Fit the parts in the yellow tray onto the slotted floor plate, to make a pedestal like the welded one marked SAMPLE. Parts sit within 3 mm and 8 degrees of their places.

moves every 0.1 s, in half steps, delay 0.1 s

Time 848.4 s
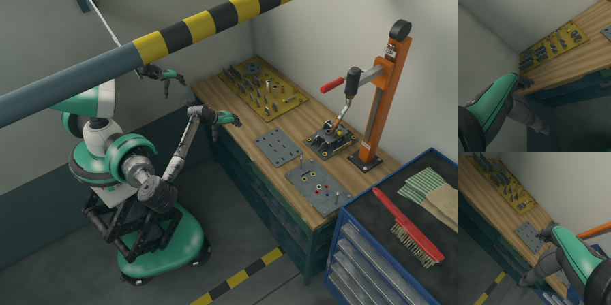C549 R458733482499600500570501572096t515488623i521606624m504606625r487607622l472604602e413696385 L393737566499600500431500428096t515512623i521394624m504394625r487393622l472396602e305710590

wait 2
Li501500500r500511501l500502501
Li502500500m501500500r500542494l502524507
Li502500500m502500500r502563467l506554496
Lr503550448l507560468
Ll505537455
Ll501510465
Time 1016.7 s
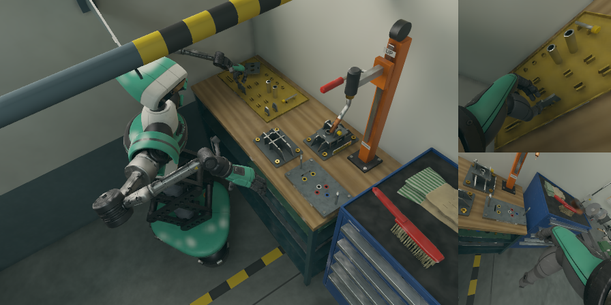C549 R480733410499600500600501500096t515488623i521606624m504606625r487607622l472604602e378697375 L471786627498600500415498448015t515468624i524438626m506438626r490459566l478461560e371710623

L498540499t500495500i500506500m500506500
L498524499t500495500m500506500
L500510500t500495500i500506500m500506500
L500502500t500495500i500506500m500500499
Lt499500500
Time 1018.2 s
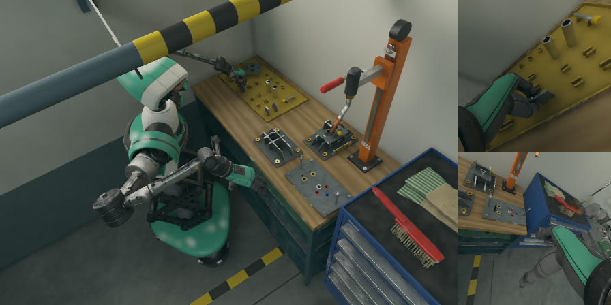C549 R480733410499600500600501499096t515488623i521606624m504606625r487607622l472604602e379697375 L471788627499600500414499448001t515461624i524445625m506446625r491460559l479461554e371709623

L521456441500518500500
L533478409498530499500r499499498l500499499e527516509
L540488397499536497500e537524512
L540488397499536497500
L537490398498536499500
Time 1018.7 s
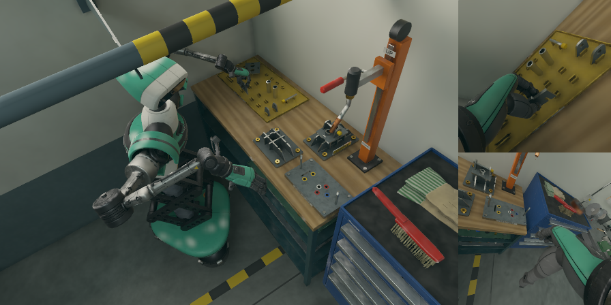C549 R480733410499600500600501499096t515488623i521606624m504606625r487607622l472604602e379697375 L479780607500600500405500470001t515461624i524445625m506446625r490458556l478459552e378713625

L538490396498538499500
L538490396499538497500
L538490396497538496500
L538490396496538498500
L537490398498538499500r500499499l500499499
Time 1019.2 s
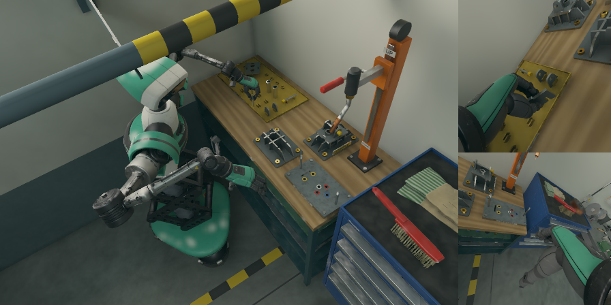C549 R480733410499600500600501499096t515488623i521606624m504606625r487607622l472604602e379697375 L490778579500600498400501506001t515461624i524445625m506446625r490458556l478459552e397720627

L537488398499538497500
L538488396499538497500
L538488396499538497500e588528473
L537490398497538496500e588522465
L537488398496538498500e584522460
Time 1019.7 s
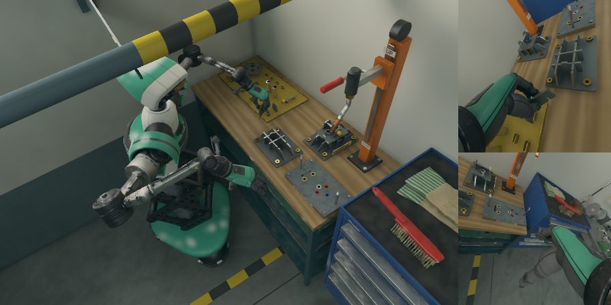C549 R480733410499600500600501499096t515488623i521606624m504606625r487607622l472604602e378697375 L500775550501600498409502541001t515461624i524445625m506446625r490457556l478458551e421729621

L537490398498538499500e586522452
L537488398499538497500e583518444
L537490398497538496500e580516438
L538488396497536496500e574512430
L537492398499534497500e571510424
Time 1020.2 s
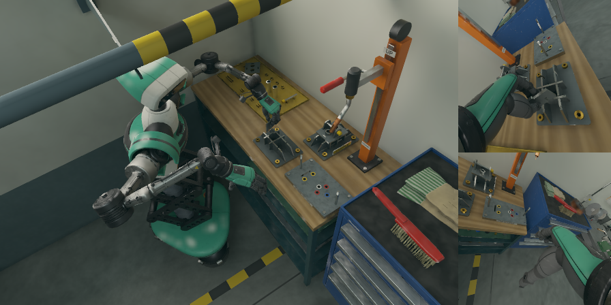C549 R480733410499600500600501499096t515488623i521606624m504606625r487607622l472604602e379697375 L511773522500600496429503571001t515461624i524445625m506446625r490457556l478458551e443734605

L536496404499532497500e563506422
L530508416499528497500
L519518451497516496500
L506526483t503482493m500511494
L502520501498500499500
